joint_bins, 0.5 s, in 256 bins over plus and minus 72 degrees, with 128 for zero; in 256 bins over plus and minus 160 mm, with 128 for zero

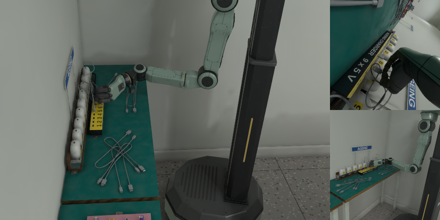R joints -2 -1 95 73 -48 -160, 654 170 88, 97 17 -18, -18 98 -3, 0, tips 24 46 129, 26 63 131, 8 54 76, -14 51 68. Torso joints 656. Base. Camera 91 1732 1114, 11 -82 -56, -99 -16 4

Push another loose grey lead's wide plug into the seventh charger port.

128 128 123 132 129 122 0 128 128 128 128 128 128 128 128 128 128 128 128 128 128 128 128
